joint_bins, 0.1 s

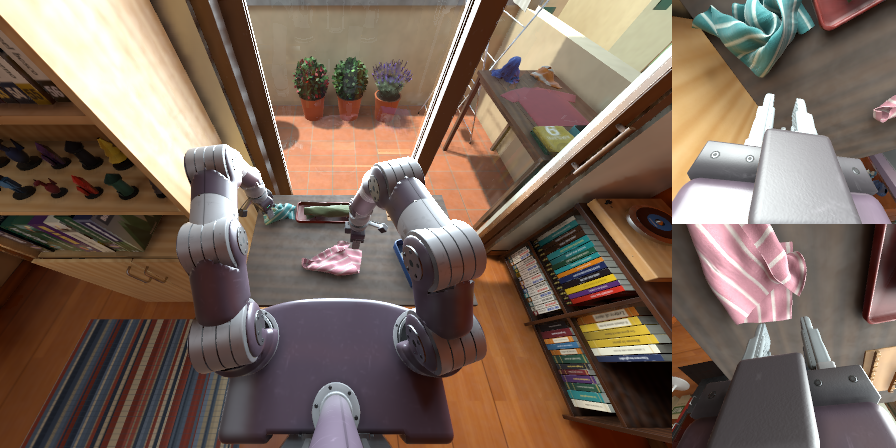R joints -16 39 42 78 1 21 -71, 437 -77 105, -1 0 -100, 100 -7 -1, 42. L joints 11 58 9 80 2 28 -52, 546 282 140, 9 0 -100, -64 -77 -6, 26. Torso joints 832. Base. Head 0 57. Camera 14 1 894, 54 0 -84, 0 -100 0

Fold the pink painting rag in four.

129 129 127 127 129 129 125 114 128 128 128 128 128 128 128 70 128 128 128 128 128 128
